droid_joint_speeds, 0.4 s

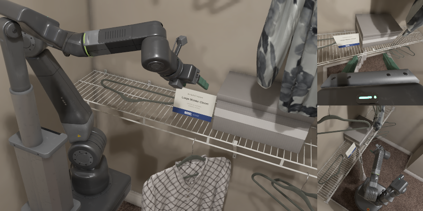R joints 72 -12 89 36 67 114, 233 -319 1350, 68 -36 -63, -26 -93 25, 76. Torso joints 504. Camera -620 -529 1813, 79 30 -54, 39 -92 6

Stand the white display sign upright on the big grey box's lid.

[-0.48, 0.18, -0.10, -0.45, 0.06, -0.12, 0.37, 0.000]
